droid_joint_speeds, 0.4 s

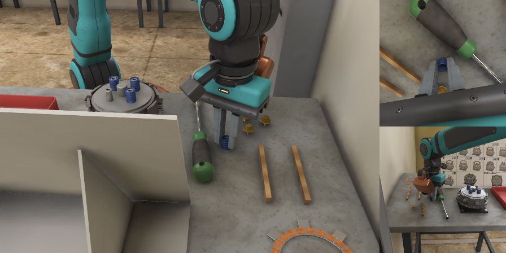R joints -33 9 104 0 67 -113, 616 361 22, 0 0 -100, -56 -83 0, 16. Camera 1064 284 391, -79 2 -61, 3 100 0

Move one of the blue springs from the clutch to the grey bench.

[0.00, 0.00, 0.00, 0.00, 0.01, 0.00, 0.72]
